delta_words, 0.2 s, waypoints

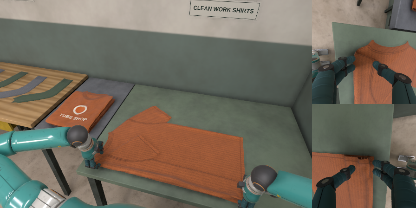R 336 741 407, 10 95 30, -25 32 -91, 40, tips 0 -29 145, 12 28 146, -12 28 147. L -259 742 581, 8 94 32, 25 -33 91, 40, tips 0 29 145, 12 -28 146, -12 -28 147. Base. Camera 787, 0 60 80, 100 0 0

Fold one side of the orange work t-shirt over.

R up 23 near 1 tipnear 3 tipleft 1 close 1t500500500i500500500m500500500 L up 23 near 1 tipnear 3 cw 1 tipleft 1 close 1t500500500i500500500m500500500 B500500500
